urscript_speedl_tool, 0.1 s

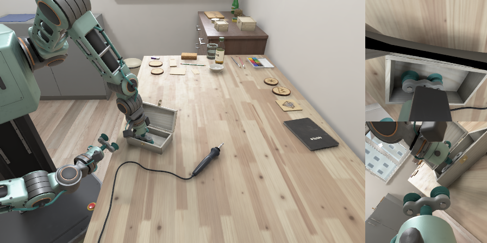R -262 534 595, 40 4 92, 75 56 -35, 40. L -147 589 654, 19 98 2, 89 -16 -42, 0. Camera 587, 0 60 80, 100 0 0

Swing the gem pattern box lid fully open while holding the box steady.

speedl(in_tool([0.114, -0.078, -0.069, 0.00, 0.00, 0.00]), a=5) # right
rq_move(0) # right
speedl(in_tool([0.160, 0.105, 0.036, -0.02, -0.04, 0.24]), a=5) # left
rq_move(255) # left
